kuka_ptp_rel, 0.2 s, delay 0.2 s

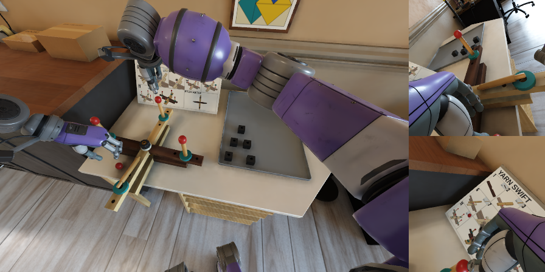R joints 110 15 -69 82 -137 87 -121, 645 3 209, 0 0 -100, 100 0 0, 6, tips 15 37 124, 24 58 125, 6 57 125, -10 40 66. L joints 105 57 -83 92 114 -65 -68, 499 197 99, 1 0 -100, 5 100 0, 34, tips 15 -22 124, 24 -71 126, 6 -71 125, -10 -40 66. Torso joints 328. Base. Head -18 53. Camera 184 -24 500, 58 -19 -79, -32 -95 0

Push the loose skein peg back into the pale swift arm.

L: PTP_REL {A1 0.00, A2 0.03, A3 0.10, A4 0.10, A5 -0.02, A6 -0.03, A7 -0.02}
L: GRIP(34.2)
